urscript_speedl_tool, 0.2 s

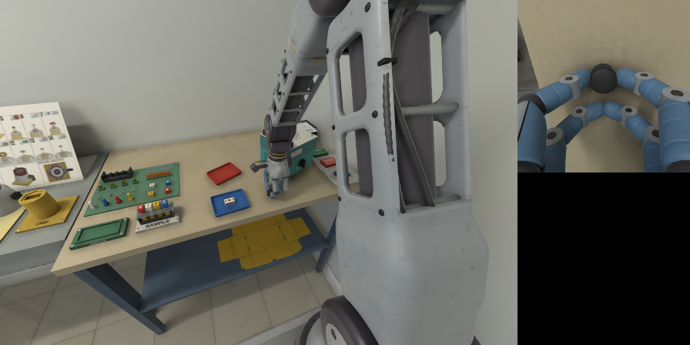R 60 487 500, 0 100 0, -32 0 95, 21, tips 19 -18 147, 18 19 146, -18 6 143, -18 -6 143. Base. Head -19 39. Camera 503, 0 63 78, 100 0 0

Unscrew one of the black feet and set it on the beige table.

speedl(in_tool([0.000, 0.000, 0.000, 0.00, 0.01, 0.05]), a=5)
rq_move(214)
set_thumb([0.000, -0.058, 0.019])
set_index([0.007, 0.073, 0.025])
set_middle([0.000, 0.033, 0.013])
set_ring([0.000, -0.032, 0.013])
set_base([0.000, 0.000, 0.00])
set_head([0.00, 0.00])
